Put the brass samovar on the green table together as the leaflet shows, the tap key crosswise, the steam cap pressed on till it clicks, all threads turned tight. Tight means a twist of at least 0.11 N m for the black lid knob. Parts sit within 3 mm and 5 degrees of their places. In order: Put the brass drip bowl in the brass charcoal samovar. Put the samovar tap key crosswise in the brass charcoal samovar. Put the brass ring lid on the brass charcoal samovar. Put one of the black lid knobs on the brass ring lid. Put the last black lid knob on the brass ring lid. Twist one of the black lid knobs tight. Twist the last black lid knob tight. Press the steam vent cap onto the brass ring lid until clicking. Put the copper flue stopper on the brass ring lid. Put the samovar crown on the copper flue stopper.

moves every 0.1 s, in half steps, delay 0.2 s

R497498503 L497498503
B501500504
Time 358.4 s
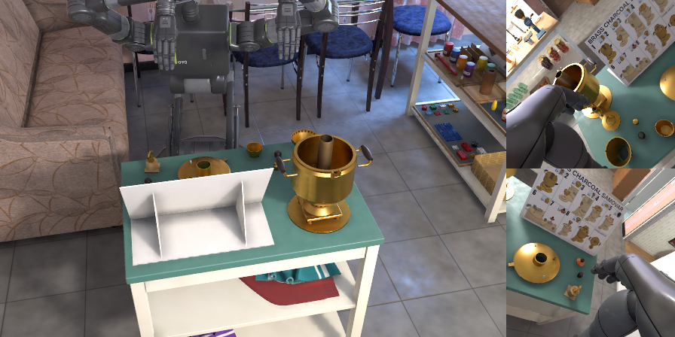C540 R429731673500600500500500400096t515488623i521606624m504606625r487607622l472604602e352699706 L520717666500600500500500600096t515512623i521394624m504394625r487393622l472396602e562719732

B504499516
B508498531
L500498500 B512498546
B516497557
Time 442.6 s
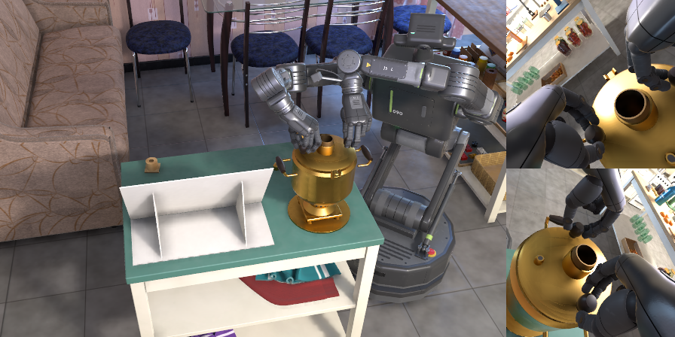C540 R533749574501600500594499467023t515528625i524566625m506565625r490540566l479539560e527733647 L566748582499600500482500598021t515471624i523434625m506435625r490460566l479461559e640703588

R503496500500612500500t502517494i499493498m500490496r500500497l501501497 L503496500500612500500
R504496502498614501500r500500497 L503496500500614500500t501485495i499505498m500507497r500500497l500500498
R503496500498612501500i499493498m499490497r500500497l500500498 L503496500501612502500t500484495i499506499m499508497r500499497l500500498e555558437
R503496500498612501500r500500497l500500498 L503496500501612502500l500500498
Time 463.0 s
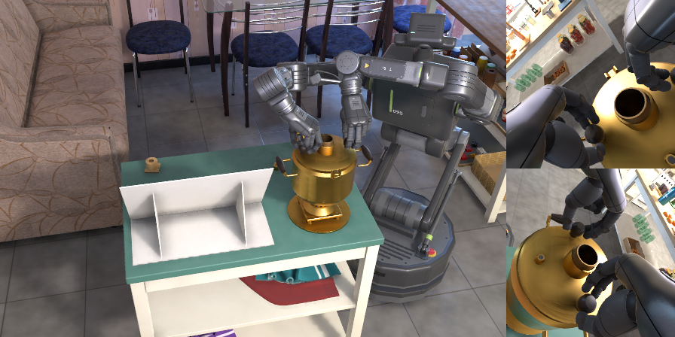C540 R534749574499600500595501468023t515528625i524566625m506566625r490541566l479539560e529732645 L567749582500600500480500598024t515472624i524433625m506433625r490460566l478461559e639703589

R504496502497608500500t502514495i499495498m500493497r500500497l501500497 L504496502501608502500t501484495i499506498m500506497r500500497l501500497
R506494501497614500500t502517495i499492498m500490497 L504496499501614502500t501481494i499508498m500509497e577534427
R506496501497614500500t502516495r500500497l501500497 L504498499501614502500t501484495r500500497l501500497
R504496499497612500500t502517495i499493498m500491496r500500497e500458538 L503496500501612502500t501483495i499508498r500500497l501499498
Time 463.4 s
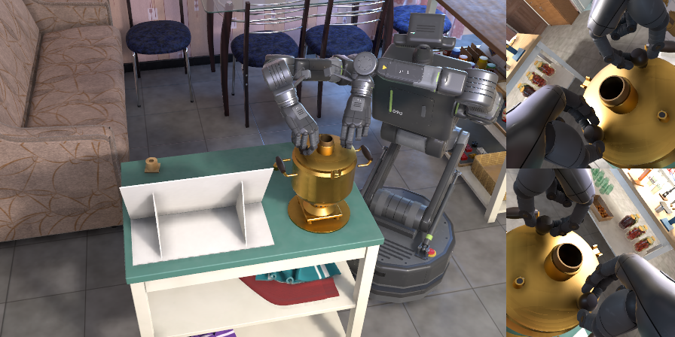C540 R533749574498600501560502420019t515531624i523565625m506565625r490541565l479539559e519732661 L566749582501600500538500592019t516469624i523435625m506435625r490460564l479461558e652704579

R504496499497612500500i499492498m500490496l500500498 L503496500501610502500l501499498
R503496500497610503500t503516495i499493498r500500497l500500498 L503496500501608502500t500484495i499507498r500500497l500500498
R503496500497610503500t503515496m499491497l500500498 L502498499501608502500t500486495i499506498m499507497l500500498
R503496500498594501500t503514496i499494498m499492497r500501497l500501498 L502498499501594502500t500488496i500505499r500499497l500500498e482560481
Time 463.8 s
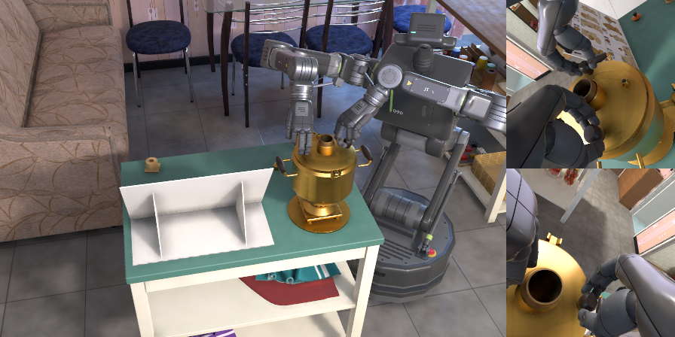C540 R534749574499600501484501401018t514531624i524564625m506564625r490540561l479539555e518725670 L567749582501600500593499536018t516469624i523436625m506435625r490460561l480460555e663716565

R501496502498558501500t502513496l500501498 L501498502500558503500t499489497m500505498l500499498
R501494502500528503500t501507498i499497499m500496498r500500499l500500499 L500496503498526501500t499494498i500502499m500503499r500500499l500500499
R501496502501502502500t500501500i500499500m500499500r500499501l500499501 L500496503499502498500t500499500i499500500m501500500r500501501l500500501
R501496502501474502500t500499500i500501500m500501500e492506512 L503498503499474498500t500501500i499499500m500499500
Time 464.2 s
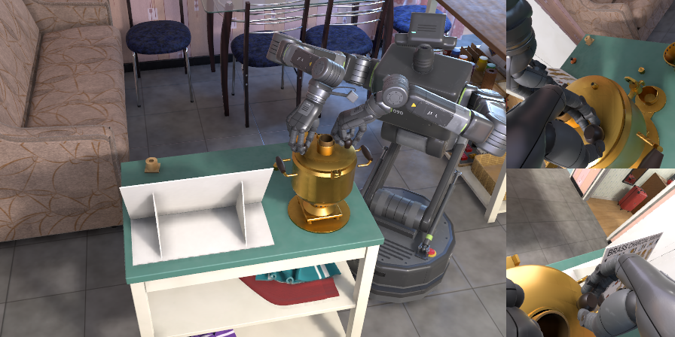C540 R534749574500600500429500429018t514531624i524564625m506564625r490541558l479540553e523718665 L567749582500600500597501474018t516469624i524436625m506436625r491459558l479460552e662728560

R501496502500438500500t500499500i500501500m500501500r500500501 L503498503500438500500i500498500m500498500
R503496503502408499500t500498500i500502500m500502500 L503498503500408500500t500501500i500498500m500498500
R501498502502394499500t500498500i500503500m500502500 L501498502500394500500t500502500i500497500m500497500e499428534
R500500500502390499500t500498500m501503500e478548505 L500500500500390500500i500498500m500497500
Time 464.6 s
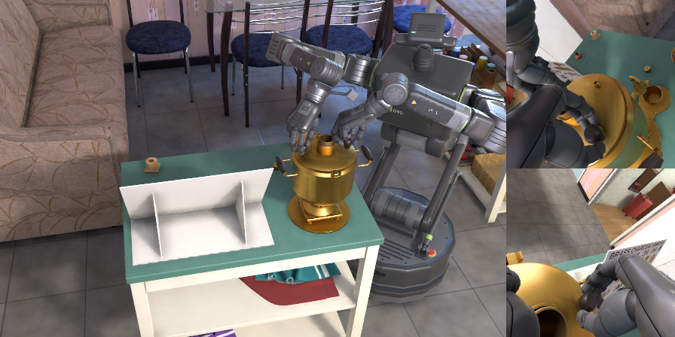C540 R534749574499600501443500418022t515529624i524566625m506566625r490540559l478539554e521719667 L567749582500600500600500492022t516471624i523435625m506434625r491460559l479460553e663724561

R500500500500388500500i500501500 L500498500500388500500t500503500r500500502l500500501
R501496502499390498500t500497500m500501500r500500502l500500502 L501496502500388500500l500500502e442440565
R503498500502386499500i500501500l501499503 L503496500499386498500l501501502
R503498500502384499500t501503500i500498500m500496500r500500507l501500505 L503496500499386498500t499496500i500502501m500503500r499500506l500501506e418466577
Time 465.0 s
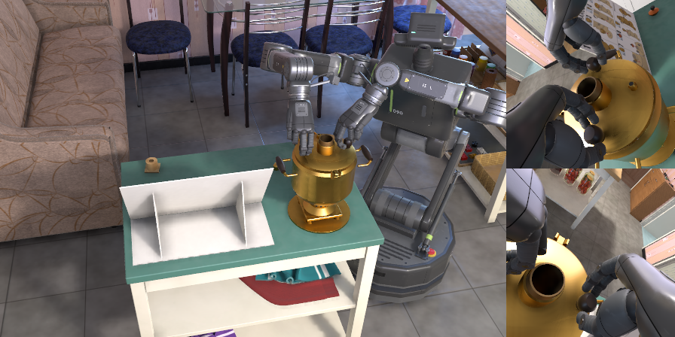C540 R534749574498600501516501401027t514527624i524568625m507569625r491540559l478539554e517729669 L567749582500600500577500564027t516474624i523432625m506431625r491460559l479460553e660710570

R504498499500388500500i500497500m500495500 L504498502500390500500i500503501m500504500e412494564
R503498500500402500500 L504498502500400500500i500504500m500505500
R506496501500438500500t500499500i500501500m500499499l500500501 L505498503500436497500t501497499i500501499m500500499
R504498502501484502500t500506498i499498499m500497498r499500499l500500499 L504500502500484497500t501490498i500502499m500502499r500499498l501499498
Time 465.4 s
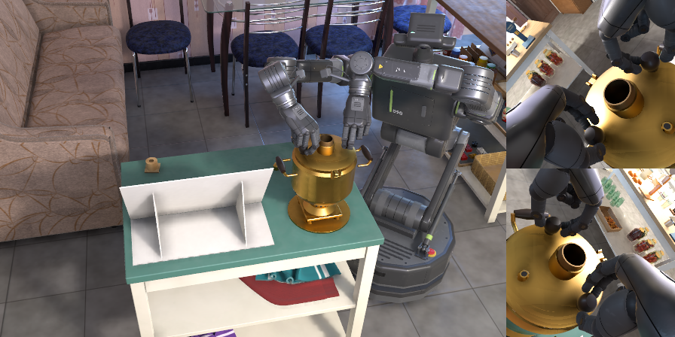C540 R533749574499600500582501443023t515528624i524567625m506566625r491540565l479539559e522733654 L566749582499600500508500600025t515473624i523434626m506433625r490460565l479461559e645703584

R503498503501536502500t501514496i499495499m500494498r500500497l500500497e474502534 L504498502500536500500t502483495i499505498m500505497r500500497
R503496503500576503500t501516496i499493499m500493498r500500497 L504498502500576500500t502482494i499507498m500507497r500500497l501500497
R504496502498600501500t502515496r500500497l501500497 L503498500500600500500t502482494i499509497m500508497r500500497l501500497
R506498501498610501500t502516495i499493498m499492497r500500497e459494585 L503498500501610502500t501483495i499509498r500500497
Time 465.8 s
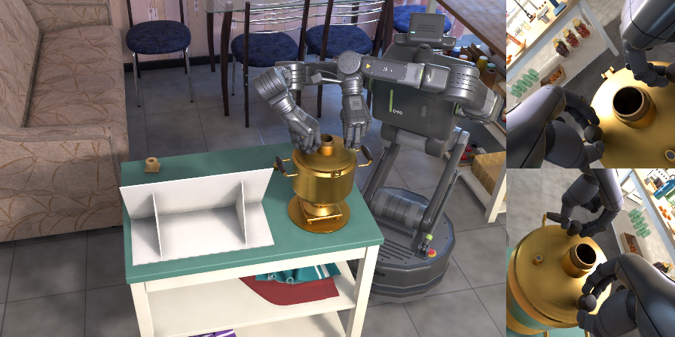C540 R533749574499600500593501464021t515529624i523565624m506564624r490540566l479539559e526732649 L566749582500600500484500599020t515470624i523435625m506435624r490459565l479461559e641704587

R506498501498614501500i499494498r500500497l501501498 L503498500501614502500r500500497l500500498
R506498501497614500500i499493498m499491497r500500497l500500498 L503498500501614502500r500500497l500500498
R503496500497612500500m500491497r500500497l500500498e504458533 L501498502500610500500t501484495l500500498e550564441
R503496500498612501500 L501498502500610500500t501485495i499507498m500507498r500499497l500499498
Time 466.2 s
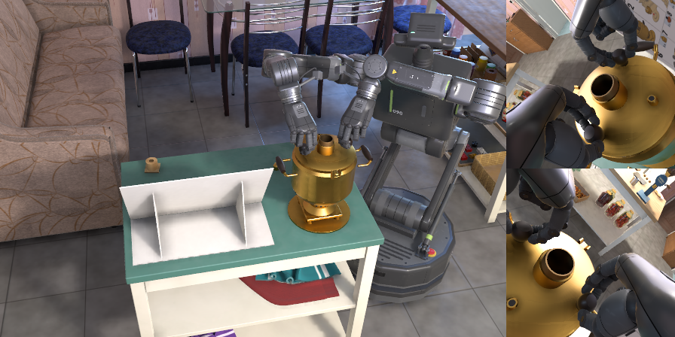C540 R534749574498600501537502407018t514531624i523564625m506564625r490540561l479540555e517731666 L567749582500600500562500579018t515469624i523436625m506435624r490460561l479460555e656709572

R503496500498610501500r500501498l500501498 L501498502501610502500t501486495i499506498m500506498l500499498
R504498499497608503500t503514496m500492497e538448464 L502498499501608502500t501487496
R502496499498584504500i499494498 L502498499501584502500i500505498m499505498r500499499l500499499
R500496500500550503500t503512497i499495499m500493498r499501499 L501498502500550500500t501488497i500504499m500504499
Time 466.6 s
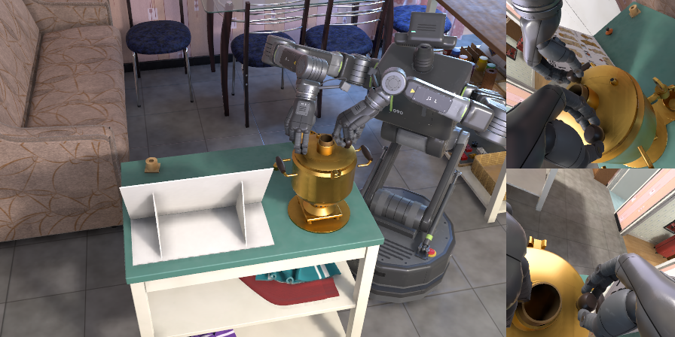C540 R534749575500600501469501405018t514531624i523564625m506564625r491540558l479540553e519722669 L567749582501600500598499521019t515470624i523436625m506436624r490459558l479460553e663723562

R501496502t501506499i500498500m500497499 L501496504500518500500t500494499i500502500m500502500
R501496502498498501500t499500500i500501500m500501500r500500501 L501498504500496500500t499500500i499500500m501500500r500501500l500501500e504490502
R501498502501464502500t499499500r501499501 L503498503499462498500t500501500i499499500m500499500e514474504
R501498502503426500500t500499500i500501500m500502500 L504498502499426498500t500501500i500498500m500498500
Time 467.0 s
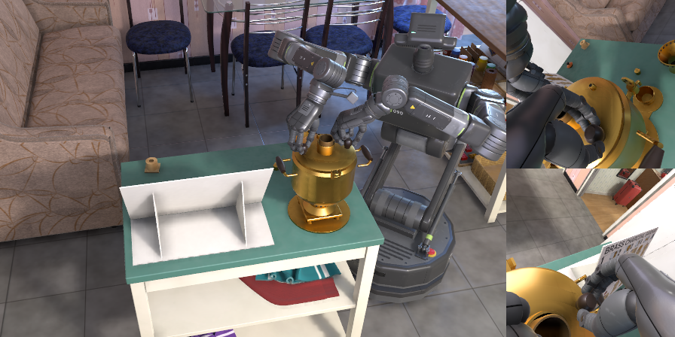C540 R534749574499600500427500432019t515530624i523565625m506564625r490541557l479541551e524716665 L567749582500600500596500471020t516470624i524436625m506436625r490458557l478459551e660730560

R503498503502402499500t500498500i500502500m500502500 L501498502500402500500t500502500i500498500m500498500
R501498502499392498500t500497500i500503500m500503500e471548521 L500498500500392500500t500503500i500497500m500497500e493426536
R500498500500390500500 L501500502500390500500i500498500
R500496500500388500500t500498500i500501500m500502500r500500501l500499502e492552471 L501496502500388500500t500502500r500501502l501500502
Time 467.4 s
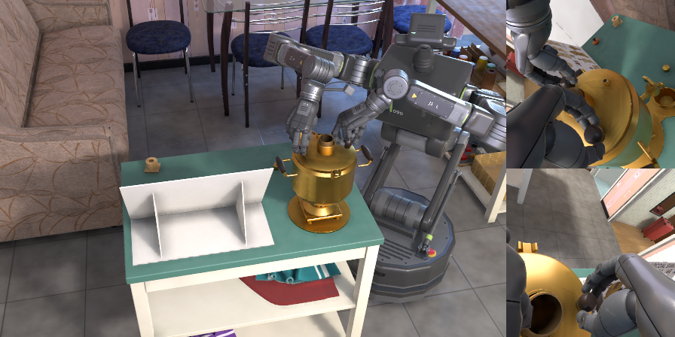C540 R534749574499600501464501407023t515528624i524567625m506567625r491540558l479541552e519722669 L567749582500600500599500516024t515472624i523434625m507434625r490459557l478460551e663722562

R503498500502388499500t500498500r499500503l500499503 L503496500500388500500i500499500m500499500r500499505l501501505
R503500500502386499500i500501500r499499504 L503498500499384498500t500501500i500499500r500500505e423454573
R503498500500388500500t501504500i500496500m500495500r499500507l500499506 L503498500499388498500t500495500i500504500m500504500r500500507l500501506
R503496500500392500500 L503496503499392498500i500504500
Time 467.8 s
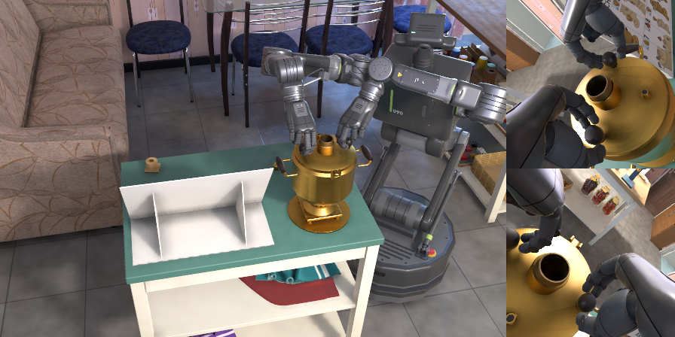C540 R534749574499600501542502409028t514526624i523569625m506569625r491540559l479540553e517732665 L567749582500600501558500582028t515475624i523432625m507431625r490460559l479460554e655708573

R506498501502410499500 L505498503500410500500t500496500i500504500m500504500e427502557
R506498501502452499500i500501500m500499499 L504498502500452500500t501497499i500499500m500499500
R504498502500500503500t501508498i500498499m500497498r500500498l501501499 L504498502502500499500t502491497i500502499m499502499r500500498l501499498
R503496503500548503500t501516495i499494498m500494497r500500497l501501497 L503498503502548499500t502483495i499506498m499506497r500500497
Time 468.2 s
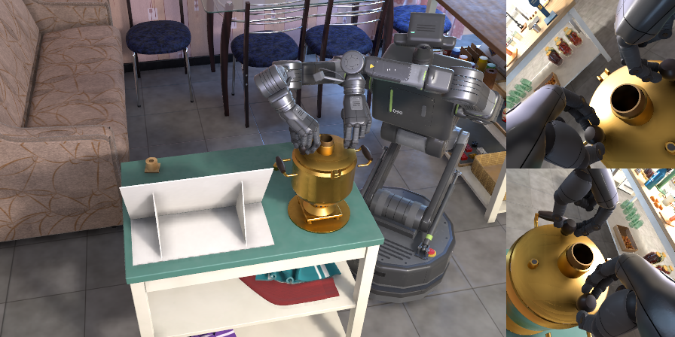C540 R533749574500600500592500462022t515528624i524565625m506565625r490540566l478539559e527732647 L566749582500600500486500599022t514472625i523435625m507435625r490460566l478461559e640704587

R503498503500584503500t501512497i499496499m500496499r500500497 L504498502500584500500t502482494i499507498m499507497l501500497e559502449
R504496502498604501500t501512497i499495499m500494498r500500497l501500498 L503498500500604500500t501485496i499507498m500507498r500500497l501500498
R506496501498614501500t502514496i499494499m500493498r500500497l500500498e461488586 L504498499500612500500i499508498r500500497l500500498e577528430
R504498499497614500500t502516495i499492498m500491497l500500498 L503498500501612502500t500484495m500508497r500500497l500500498
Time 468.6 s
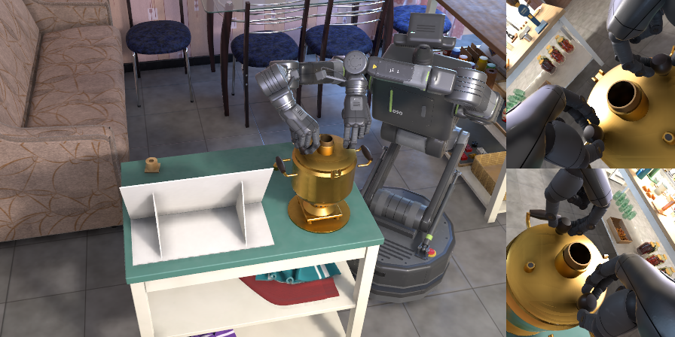C540 R533749574499600501580501440019t515530624i523565625m506564624r490540563l479540557e522734654 L566749582500600500512500599019t516469623i523435625m506435624r490460563l479460557e645704582

R503496500497612500500t502517495r500500497l500500498 L503498500501612502500r500500497l500500498
R503496500498612501500t502516495l500501498 L503498500501612502500t499484495m500507497l500499498e546568442
R503496500498612501500t502515495i499494498m500493497r500501497l500501498e518450500 L503498500501610502500t499485495i499507498r500499497l500499498
R503496500497612503500t502514496l500501498 L500496500501610502500
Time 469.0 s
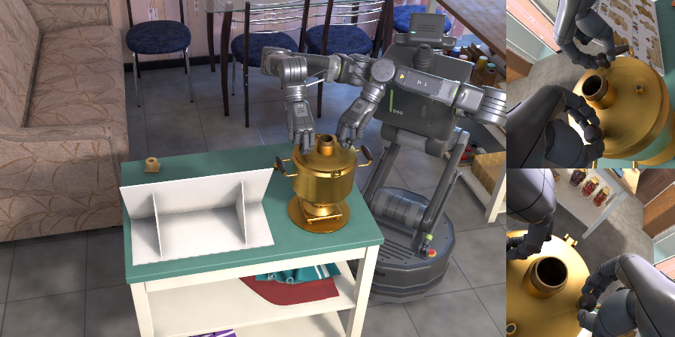C540 R534749574499600501512501401018t515530624i523564625m506564625r490540560l479540554e516730668 L567749582501600500580499560018t516469624i523436625m505436624r491460560l479460554e660713568

R503496500497602503500t502513496i499495498r500501498 L500496500501602502500i499506498m501506498l500499498
R503496500500574503500m499493498r500501499l500501499 L501498502501574502500r499499499
R501496502500540503500t502510497i500496499m499495498 L501498502501540502500t499489497i499504499m500504499
R501496502500512503500t501503499i500498500m500498499 L500496503500510500500t500496499i500502499m499502499r500500501l500500501
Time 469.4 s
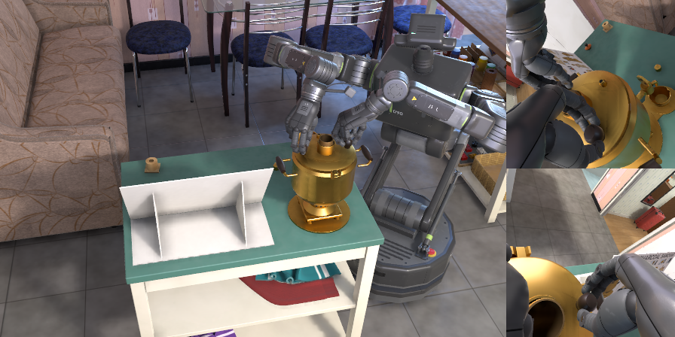C540 R534749574500600500440500420019t515531624i523564625m507564625r490541557l478541552e521721666 L567749582500600500599500488018t516469624i523436625m506436624r491459557l479459552e662727561

R501496502500488500500t500499500i500501500m501500500r500499501l500499501e498498504 L500498503500488500500t500501500i500499500m499500500r501501501l500501501e503488503
R501496502502452499500t500499500m501501500 L501498502499452498500t500501500i500499500m500499500
R501498502502418499500t500498500i500502500m500502500 L503498503499418498500t500501500i500498500m500498500
R501500502500398500500t500498500i500503500m500502500 L503498503500398500500t500501500i500498500m500497500
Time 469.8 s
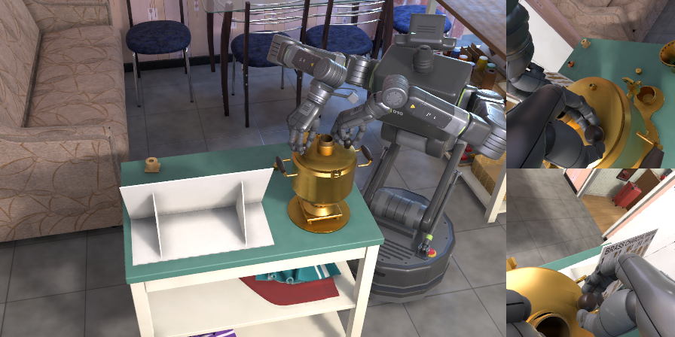C540 R534749574499600500430499429020t515529624i524565625m506565625r490541557l478541551e523719664 L567749582500600500597500475021t516471624i524436624m505436624r490459557l478459552e661729560

R501498502500392500500t500497500m500503500e476546515 L500500500500392500500t500502500i500498500m500497500e489426540
R500498500500390500500m500502500r500500501 L500498500500388500500
R501496502502390499500t500498500r500500502l501500502 L501496502500388500500
R501496502502386499500t500498500m500501500r500500505l501498503 L501496502500386500500t500502500i500499500r500500502l500500502
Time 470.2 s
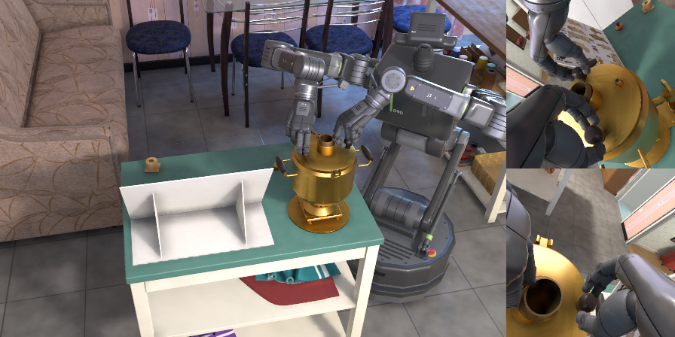C540 R534749574499600501489501401026t515527624i523568625m506568625r490541558l478541552e517727670 L567749582500600500592500540025t516473624i523433625m506433625r491459558l478460552e663716565

R503498500500384500500i500501500r500500505l501499505e528516426 L504498502499384498500i500498500m500499500r499500504l500500503e421458574
R503500500500388500500i500501501r500499503 L504498502499388498500r499501504l500501503
R503496500500396500500r500500502l500500503 L504496502499394498500r499500505l500500502
R506498501500420500500r500500502 L504498502500420500500t500501500r500500504l500500502
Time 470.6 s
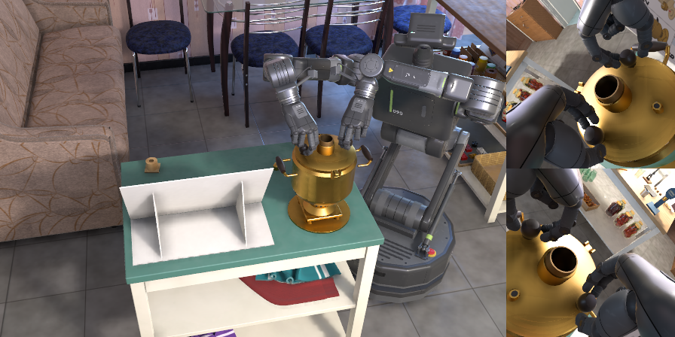C540 R533749574499600501564501423029t515525624i523569625m506569625r490540562l479539556e519733660 L566750582500600501534499594028t515475624i523432625m506432625r491460560l478460554e650705578

R506498501500458500500l500500502 L503498503500458500500
R504498502501488502500r500500502 Lm501499500r500500502l501500502
Li500499501
hold
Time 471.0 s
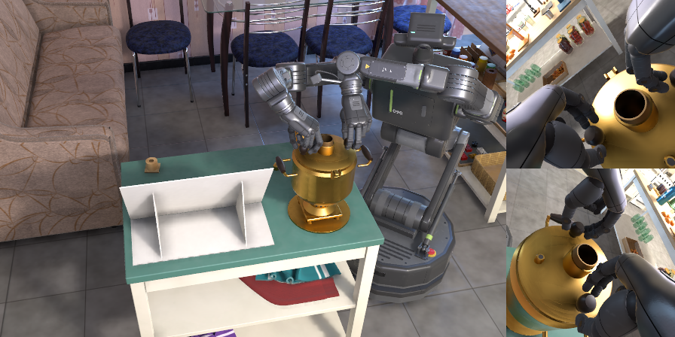C540 R534749574500600500595500469030t515524624i523570626m506569625r490540565l479539559e529732645 L566749581499600500478500598030t515476624i523431625m506431625r490460565l478460557e639705588

Ll500501501
L503498500
R503498500
Ll500500501
hold
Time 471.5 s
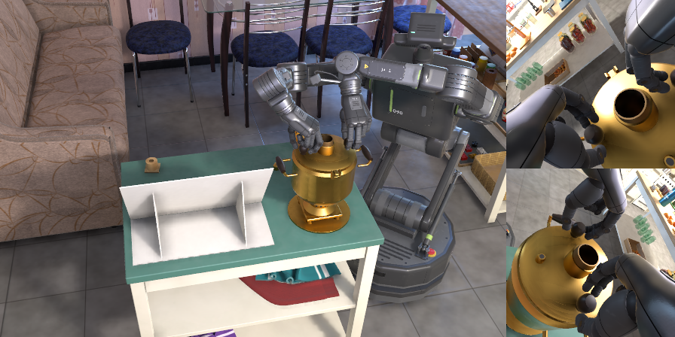C540 R534749574499600500595501469030t515524624i523570626m506569625r490540566l479539560e529732645 L566749582500600500478500598031t515476624i524430626m507430625r490460566l478461559e638705588

hold
R503498503500504500500t500503501i500494500m500496501 L506498501500504500500t500496501i500506500m500504501
R503498503500512500500 L506498501500514500500e512494496
R503498503500544500500t500504500m500495500e464508545 L504498499500546500500t500495500m500505500
R501498502498578501500i500498499m500498499 L503496500500578500500t500496499i500503499
R503496503498602501500t501507498i500496498m500497498r500500498l500500498 L504496502500602500500t500491497i500506498m499504498r500500498l501500498
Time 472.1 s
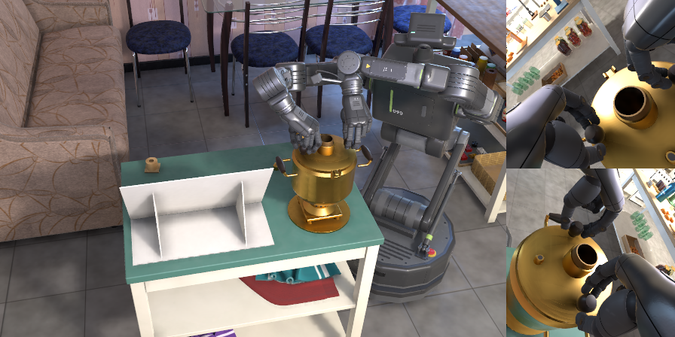C540 R534749574499600501594501466025t515526625i524565626m506567626r490540566l479539560e528732646 L567749582500600500482500598025t515473625i524434626m507433626r490460566l478461560e639704588

R504496502497612500500t501512497i499493498m500495498r500500497l501500497e458494588 L504498502500612500500t500489497i499507498m499505498r500500497e580528427
R503496500497616500500t502516495i499492498m499493497r500500497 L503498500501614502500t500488497i499508498m500506498r500500497l501499497
R503496500497614500500t502517495i498491498m499492497r500500497l501501497 L503498500501612502500t500486496i498509498m500506498r500500497
R503496500497610500500i498490497m499491497r500500497e503460529 L504498499503610500500r500500497l501500498e547566441
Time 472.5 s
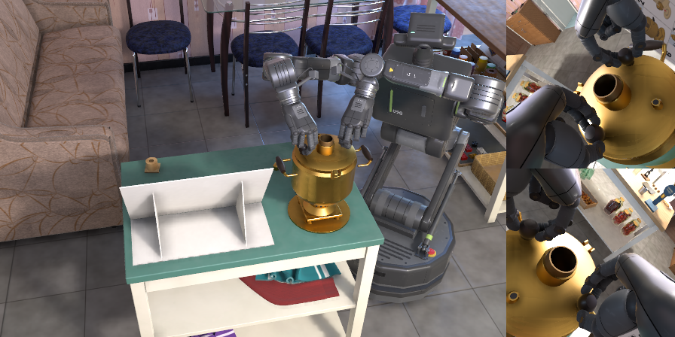C540 R533749574499600501544501410019t515530624i524563625m507564625r490540564l479539557e518733663 L567749582501600500556500583019t516470624i524436625m506436625r490460564l479461558e653706576

R503496500497610500500t502514496i499491498m500493498r500500497l500500498 L503498500503610500500t500490497i499507498m500504498r500500497l500500498
R503496500497608500500t501513496i499493498m500494498r500500497l500500498 L503498500501608502500t499492498i499506498m500503499r500500497l500500498
R503496500498606501500t501510497i499494498m500496498l500500498e537450463 L503498500501606502500t499494498r500499497l500500498
R503496500500580500500t501508498i499496499m500497499r500501497l500501498 L503498500501580502500r500499497l500499498
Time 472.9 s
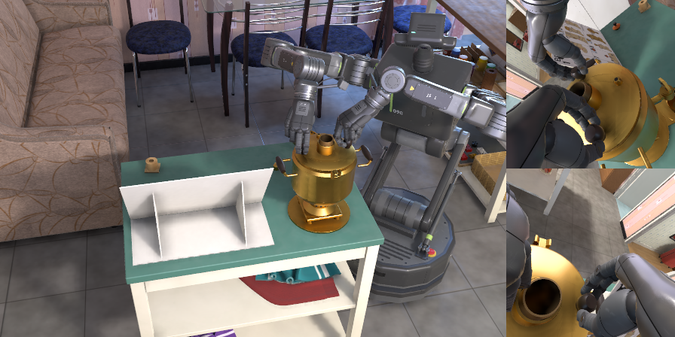C540 R534749574500600500467500406018t515530624i524562625m506563625r490540560l479540555e518725670 L567749582501600500598499518019t516470624i524436626m506436625r490460561l479460555e663718564

R501496502500546500500t501506498i499497499m500498499 L503498500501546502500t499495499i499505499m500502499l500500498
R501496502500514500500t501503500i500499500m500499500r499500500 L503498503500514500500t500498500i500502500m500501500r500500501l501500500
R501496502500494500500t500501500i501500500m500500499r500499502l500499501 L503498503500492500500t501500500i500499500m500499500l500500501
R501496502500460500500t500499500i500501500m500501500 L503498503500458500500t501500500i500498500m500499500e517472505
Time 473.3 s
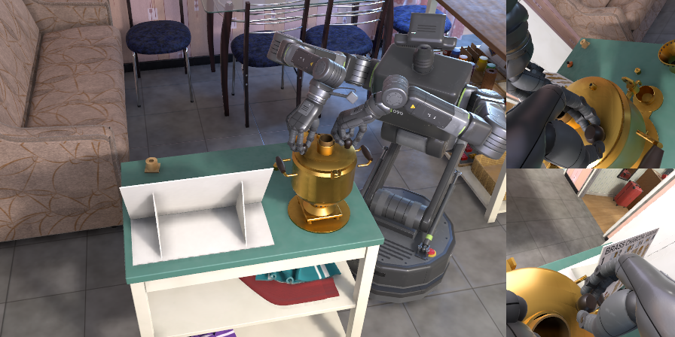C540 R534749574500600500428500431019t515529624i524563625m506563625r491541557l479541552e523718665 L567749581500600500596500472020t516470624i524436625m506436625r490459558l478459553e661729560

R503498503500424500500t500499500i500502500m500502500 L501498502500424500500t501501500i500497500m500498500l500500501
R503498503500398500500t500498500i499503500m500503501 L501496502499400498500t500502500i500497500m500498500
R501500502502390499500t500497500i500504500m500504500e474548516 L501498502500392500500t500504500i500497500m500496500e492428538
R500500500500390500500 L501498502500390500500i500497500m500497500
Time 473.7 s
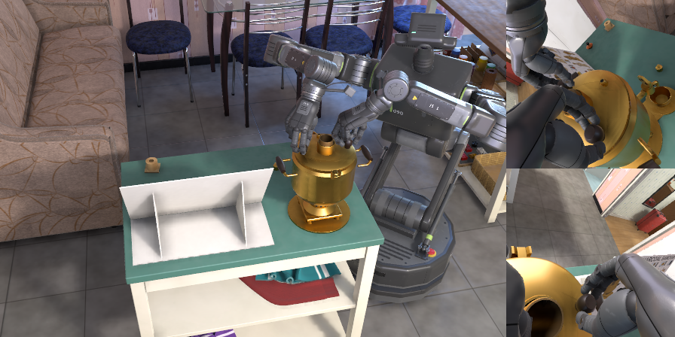C540 R534749574499600500448500414022t515527624i524564625m506565625r491540559l478540553e520721668 L567749582500600500600500499023t516471624i524434626m506434625r490459559l478460554e663724561

R503498500500388500500i500503500m500502500r500500502l500500502 L502498499498388501500t499502500r500500502l500500502
R503496500500388500500l501498503 L501496502498388501500t499501500r500502503l500500503e436442567
R503498500502386499500t500501500i500499500r500500505l501499506 L501496502500386500500t499499500i500502500r500500506l501501505
R503498500499388498500t500505500i500495500m500495500r499501505 L503496500499388498500t500495500i500506500m500505500
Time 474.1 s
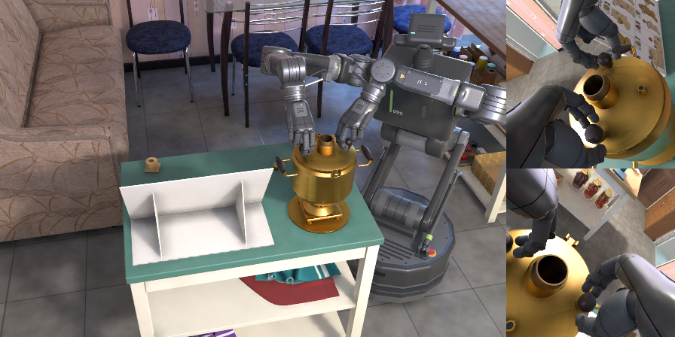C540 R533749575499600501534501406029t515524624i524569625m506569625r491540560l478540555e516730668 L567749582500600500564500577030t516475624i524430626m506430625r490460561l478460555e659710570

R504500499499392498500l500501503 L503500500499392498500t500495500e416490571
R506498501500410500500t500501500i500499500m501500500 L503498503499412498500m500505500l500500501
R507496502501448502500t501506499i499496499m500498499l500500499 L504496505500450500500t500497499i500502499m500500499
Rt501514496i499493498m500495498r500500497l500500497 Lt501491497i499504498m500502498r500500498l500500498
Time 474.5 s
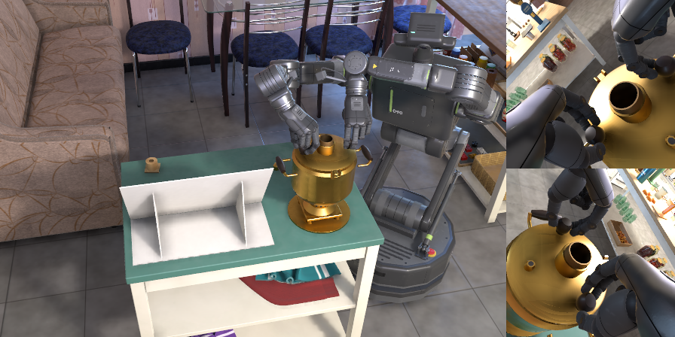C540 R533749574500600500586500449022t515528624i524565626m506565625r490540565l479539560e523733652 L567749581500600500501500600024t515473625i524435626m506434625r490460566l479461559e644703585

Rt502520494i499491497m500491497l501500497 L504498502t501488496i499506498m500503498r500500497
Rt502517494i499491497m500493497r500500497 Lt502485495i499508498m500506498l501500497
Rt502516496m500493498r500500497l501501497 Lt502484495i499509497m500506498r500500497l501500497
Rt501510498i499494499m500496499 Lt502485496r500500497
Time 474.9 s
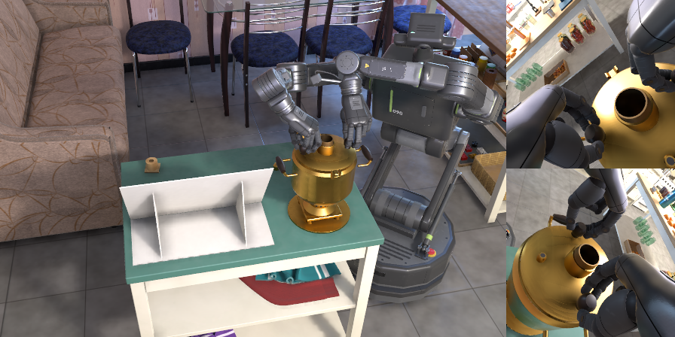C540 R534749574500600500595500470018t515530624i524563625m506564624r490540563l479539557e529732645 L567749582500600500479500598019t515469623i524436625m506435624r490460563l479461558e639703589

R504494502r500500497l500500498 Lt501490498i499507499m500504499l500500498
R504494502t501508498i499496499m500497499r500501497l500500498 Lr500500497l500500498
Rt501506498i499497499m500498499l500500498 Ll500500498
Rt501504499i499498499m500499499r500501498l500501498 Lt502491498i498505498m500503499r499499497l500499498
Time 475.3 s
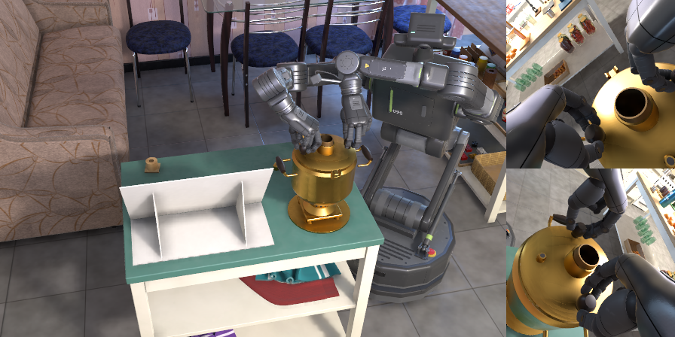C540 R534749574500600500595500470019t515530624i524563625m507564625r490540560l479540554e529732645 L567749582500600500479500598019t515470624i524437625m506436624r491460560l479460555e639703589

Rt500503499r500501500l500501500 Lt501494498i499504498m500502499l500499498
Rt500505499r500501501l500500501
R504496502500504500500t501513496i499493498m499494498r500500502 L504498502500502500500t502485495i499509497m500506497r500498500l500499500
R504496502500508500500t503524492i498488496m499490496r500500501 L503498500500506500500t503475491i498514496m500511496
R504496502500512500500t504529488i498485495m499487495r500500499l500501499 L503498500500512500500t504473489i497515495m500512495r500499499l500499500
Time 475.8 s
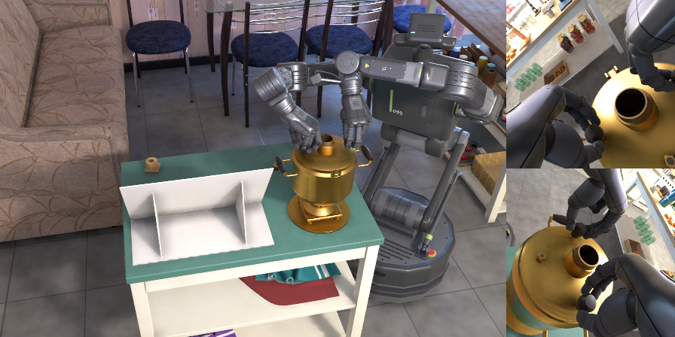C540 R534749574500600500595500470020t515529624i524564625m507565625r490542558l478541553e529732645 L567749582500600500479500598019t515470624i524436625m506435624r490459557l479459552e639703589

R504496502500516500500r500501498 L503498500500518500500t504473489m499512495r500499499l500500499
R504496502500520500500t504529488i498485495m500487495r500501498l500501498e485500520 L503498500500520500500t504472489i497515495m499513495l500500499
R504496502498524501500r500501498 L503498500500522500500t503473489m499512495
R504496502498526501500 L503498500500526500500
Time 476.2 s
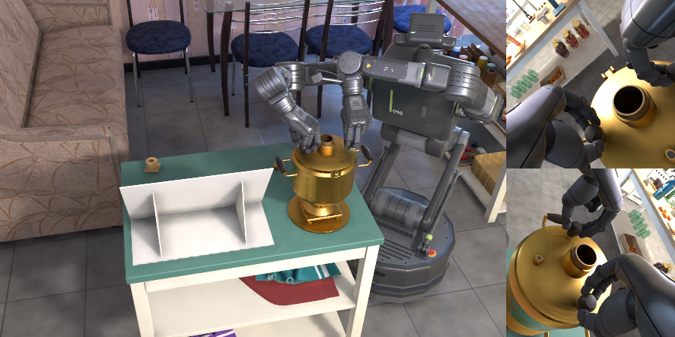C540 R534749574500600500593500462017t515531624i524563625m506563624r490542558l478541553e527732647 L567749582500600500487500599017t515469623i524437625m506437624r490457557l478458552e640703588

R504494502500528500500 L503498500501528502500t503472489r500500499
R504496502500532500500 L503498500501532502500t503473489e523498481
R503496500500536500500 L503498500500536500500
R504496502498542501500t505532486i497484494m499486493 L504498502500542500500
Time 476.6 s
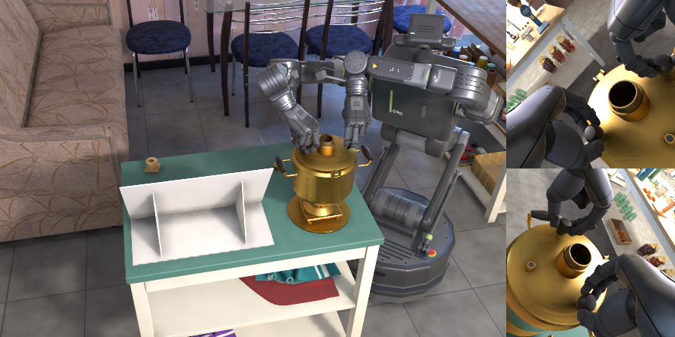C540 R534749575499600500584501446017t515531624i524562625m506563625r490543557l478541551e523733653 L567749582500600500505500600017t516469624i523437625m505437624r490457556l478459551e644703584

R503496500500546500500t504530488i497485495m499487494 L503498500500546500500t502473489
R503494500500550500500r499500499 L503498500500550500500
R503496500498552501500t505529488e486492537 L503498500501552502500
R503496500497550500500t507532486i498484494m500485493 L503498500501550502500e533520468
